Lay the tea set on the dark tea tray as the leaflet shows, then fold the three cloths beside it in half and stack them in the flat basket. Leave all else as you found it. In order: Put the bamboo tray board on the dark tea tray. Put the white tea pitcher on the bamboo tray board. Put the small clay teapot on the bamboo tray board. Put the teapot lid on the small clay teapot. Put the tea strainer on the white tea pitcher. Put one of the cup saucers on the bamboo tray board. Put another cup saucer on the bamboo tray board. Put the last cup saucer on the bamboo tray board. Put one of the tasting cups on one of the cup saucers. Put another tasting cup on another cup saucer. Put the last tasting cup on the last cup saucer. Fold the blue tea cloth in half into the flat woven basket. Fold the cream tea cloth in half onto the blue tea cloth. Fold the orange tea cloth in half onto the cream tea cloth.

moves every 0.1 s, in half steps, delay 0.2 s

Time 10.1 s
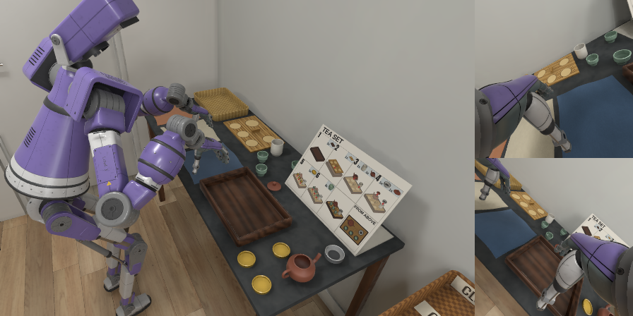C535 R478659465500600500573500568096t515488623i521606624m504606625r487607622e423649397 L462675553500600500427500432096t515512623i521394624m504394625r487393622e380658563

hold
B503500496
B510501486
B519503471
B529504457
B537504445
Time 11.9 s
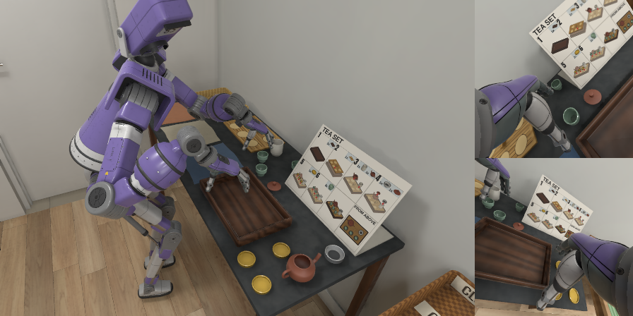C535 R495659436500600500598500521096t515488623i521606624m504606625r487607622e413650406 L526676520500600500402500479096t515512623i521394624m504394625r487393622e459658571

hold
hold
hold
L501500512500506500500t500498501i500502501m500503500r500503500
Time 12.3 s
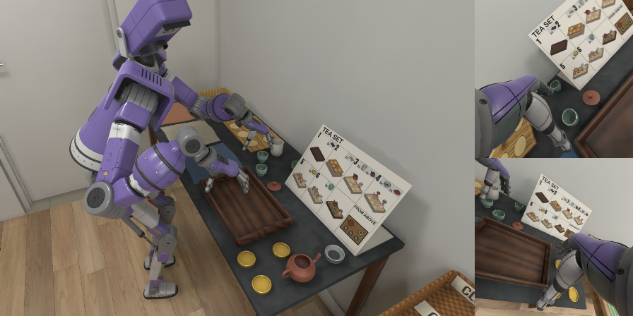C535 R494659436500600500598500521096t515488623i521606624m504606625r487607622e413649406 L525675520500600500402500479096t515512623i521394624m504394625r487393622e460658570

L499502527500512500500t500492501i500508501m500508500r500508500
L499502546500518500500t500489501i500511501m500512500r500512500
L500504558500524500500t500488500i500513500m500512500r500512500
L500504568500528500500t500488500i500511500m500512500r500512500
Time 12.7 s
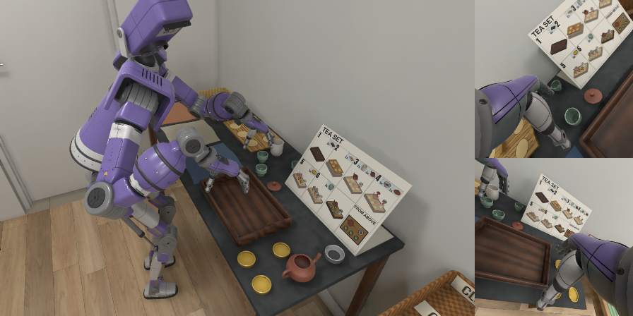C535 R495659436500600500598500521096t515488623i521606624m504606625r487607622e413649406 L525676523500600500401500486093t515507624i521400626m504399625r488399622e459658574

L501504570500528500500t500487500i500512500m500512500r500512500
L499504572500530500500t500486500i500512500m500512500r500512500
L500504574498530500500t500498500i500501500m500501500r500506500
L499504572498530500500t500488499i500505499m500503499r500505500
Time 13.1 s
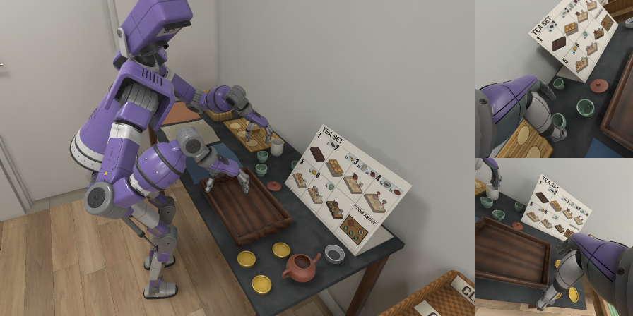C535 R495659436500600500598500521096t515488623i521606624m504606625r487607622e413649406 L526677540500600501400500509058t515490624i521417625m504416625r488416622e452657592

L499504572500530500500t499500500i500502500m500502500r500502500e471476565
L499504572500530500500t500496500i500505500m500505500r500503500
L500502574500530500500m500505500r500502500
L499504572500530500500t501486498i500507499m500503499
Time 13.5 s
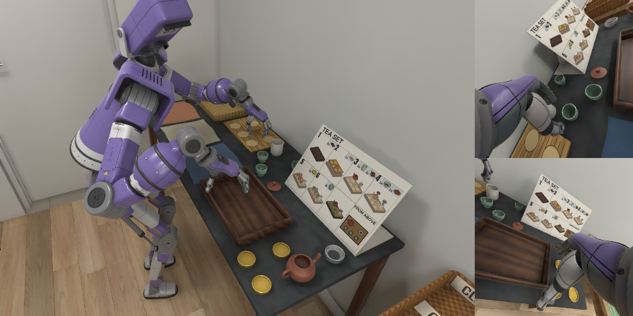C535 R495659436500600500598500521096t515488623i521606624m504606625r487607622e413650406 L526677554500600500404500529049t515484624i521421625m504419625r488420622e447655603

L501504572500530500500t500499500i500501500m500502500
L501504570500530500500
L499504572500530500500
L499506572500530502500
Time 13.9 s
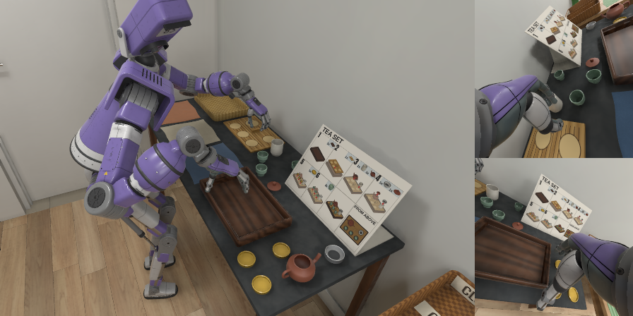C535 R495659436500600500598500521096t515488623i521606624m504606625r487607622e413649406 L526678571501600500415500553042t515480624i521424625m504423625r488422622e441648615

L499504572500530500500
L499504572500530500500t500501500
L499504570500530500500
L499504572500530500500
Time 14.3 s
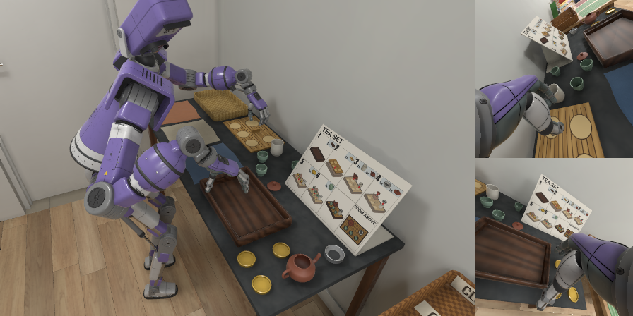C535 R495659436500600500598500521096t515488623i521606624m504606625r487607622e413649406 L526679587500600500429500570045t515483624i521423625m504423625r488422622e440643619

L499506572500530500500
L501520570502530501500
L501534564502528501500
L500552543500518500500
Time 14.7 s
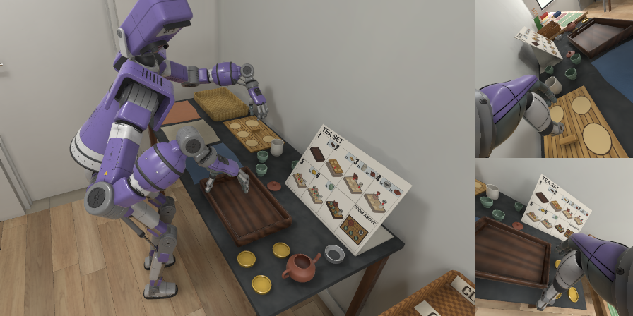C535 R495659436500600500598500521096t515488623i521606624m504606625r487607622e413649406 L526681601500600499444501583046t515484624i521423625m504423625r488422622e442640620

L500564523502508500500
L498562509502504500500
L500550502
L500538500
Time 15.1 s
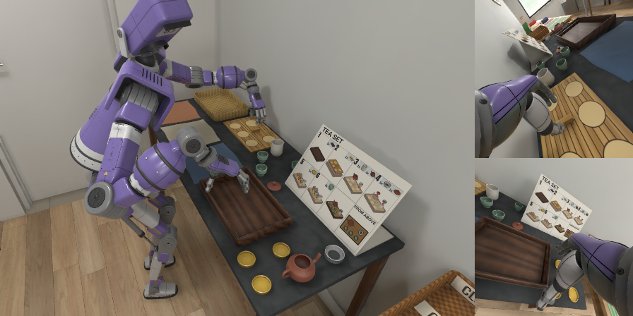C535 R495659436500600500598500521096t515488623i521606624m504606625r487607622e413649406 L526693609500600500455500589046t515484624i521423625m504423625r488422622e448640616

L500524500
L500512500
hold
L500500500
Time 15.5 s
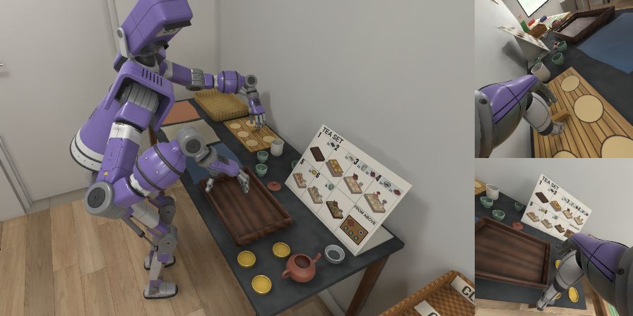C535 R495659436500600500598500521096t515488623i521606624m504606625r487607622e413649406 L526699609500600500455500589046t515484624i521423625m504423625r488422622e449642614

hold
L500500500
L500510498
L500520498
L499528496
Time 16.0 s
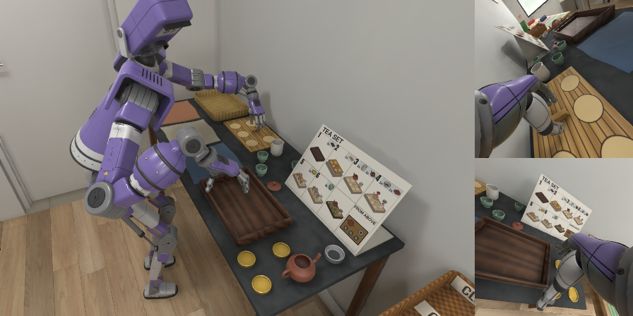C535 R495659436500600500598500521096t515488623i521606624m504606625r487607622e413649406 L526700609500600500455500589046t515484624i521423625m504423625r488422622e449642614

L499526496
L500520498
L500514498
L500508498500500502500
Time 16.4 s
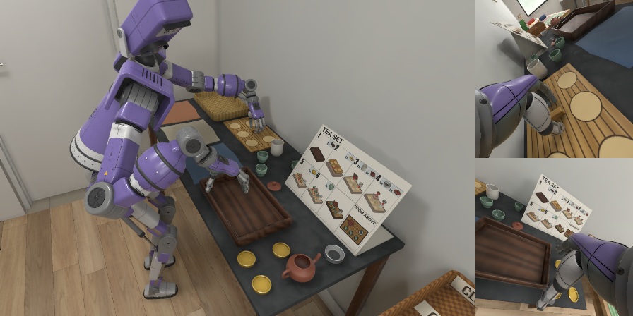C535 R495659436500600500598500521096t515488623i521606624m504606625r487607622e413649406 L526705608500600500455500589046t515484624i521423625m504423625r488422622e449643612

L498502500
hold
hold
Lt500498500i500503500m500502500r500503500
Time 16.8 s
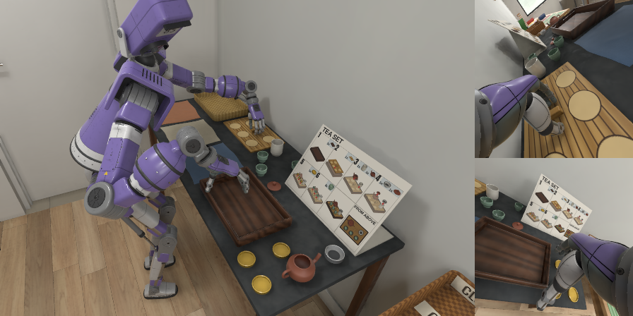C535 R495659436500600500598500521096t515488623i521606624m504606625r487607622e413649406 L526706608499600500455499589046t515484624i521423625m504423625r488422622e450644611

Lt500495500i500505500m500505500r500505500
Lr500505500
Lt500496500i500505500m500505500r500505500
Lt500496500i500505500m500505500r500505500
Li500505500m500505500r500505500
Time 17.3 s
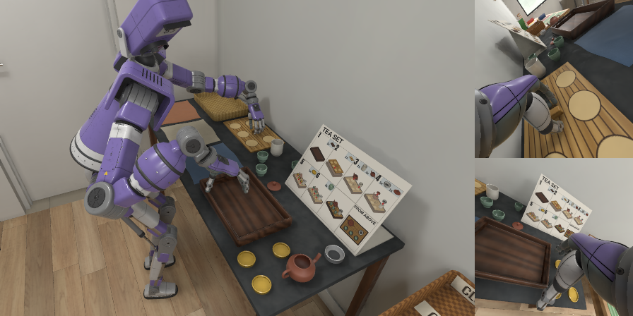C535 R495659436500600500598500521096t515488623i521606624m504606625r487607622e413649406 L526706608499600500455500589036t515479624i521428625m504428625r488427622e450644611

Lt500496500i500505500m500505500r500505500
Lt500496500i500505500m500505500r500505500
Lt500496500i500505500m500505500r500505500
Lt500496500i500505500m500505500r500505500
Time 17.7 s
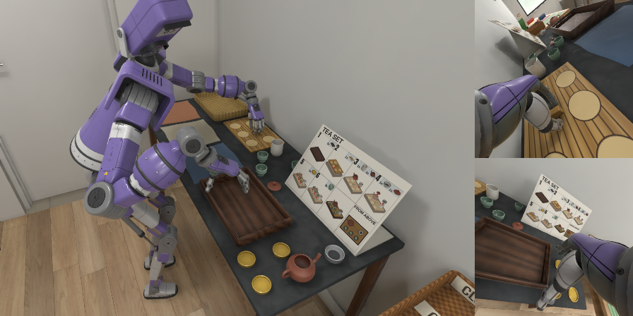C535 R495659436500600500598500521096t515488623i521606624m504606625r487607622e413649406 L526706608499600500455500589027t515476624i521434625m504433625r488433622e450644611

Lt500496500i500505500m500505500r500505500
Lt500496500i500505500m500505500r500505500
Lt500496500i500501500m500505500r500505500
Lt500495500m500499500r500505500
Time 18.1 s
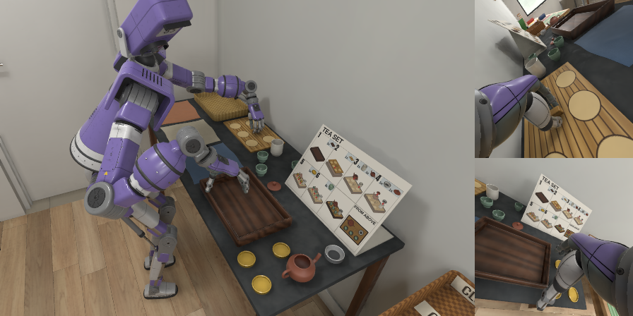C535 R495659436500600500598500521096t515488623i521606624m504606625r487607622e413649406 L526706608499600500455500589017t515471624i521439626m504439625r488439622e450644611

Lt500495500r500501500
Lt500495500
Lt501486495i500509497m500506498r500504498
Lt503472487i499518493m500512496r501506498
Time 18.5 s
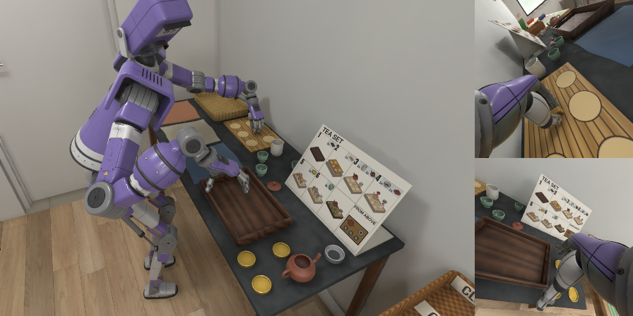C535 R495659436500600500598500521096t515488623i521606624m504606625r487607622e413649406 L526706608499600500455500589013t515467625i521439626m504439625r487440622e450644611

Lt505461478i499525489m501515494r501508497
Lm501513494
Li499523489m501513494
hold
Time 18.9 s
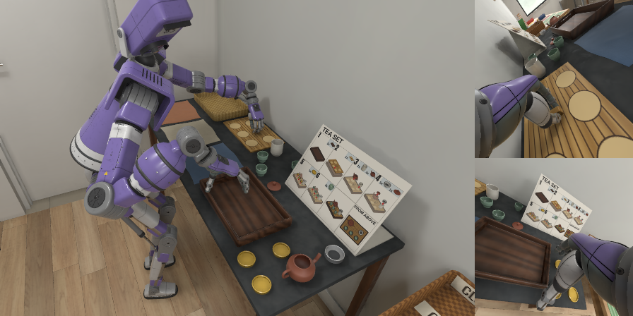C535 R495659436500600500598500521096t515488623i521606624m504606625r487607622e413649406 L526706608499600500455500589008t515465624i518442625m505442625r488442622e450644611

hold
L500496500
L500490500
L500482500
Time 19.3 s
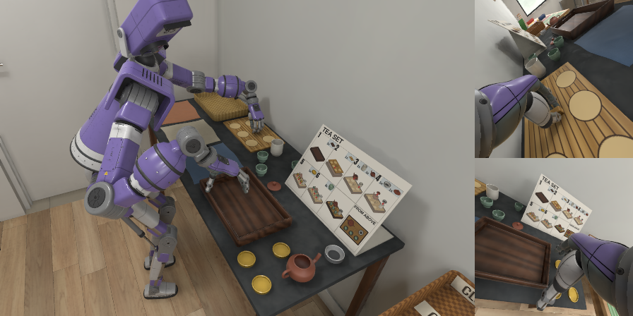C535 R495659436500600500598500521096t515488623i521606624m504606625r487607622e413649406 L526706608499600500455500589008t516465624i523442625m505442625r488442622e450644611

L500474500
L500466500
L502460500
L500458500
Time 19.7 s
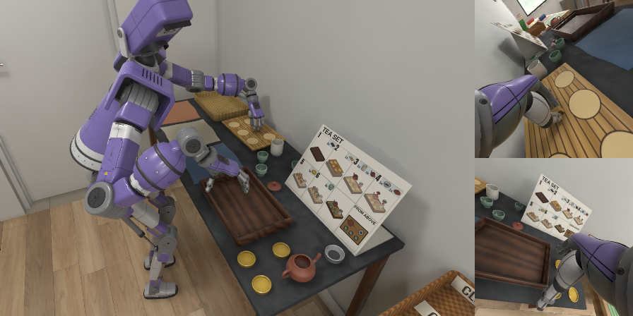C535 R495659436500600500598500521096t515488623i521606624m504606625r487607622e413649406 L526701608499600500455500589008t517465624i523442625m505442625r488443621e449643613

L500458500500500498500
L500458500
L500458500
L500460500e497482513
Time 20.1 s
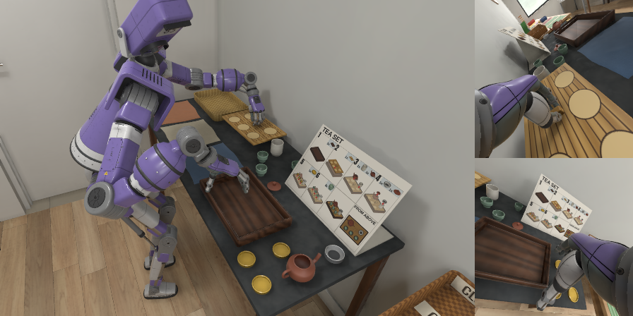C535 R495659436500600500598500521096t515488623i521606624m504606625r487607622e413649406 L526694608500600500455500589008t517465624i523442625m505442625r488443621e447642615

L501464498e497484513
L500472500e498490509
L500482500e499494502
hold
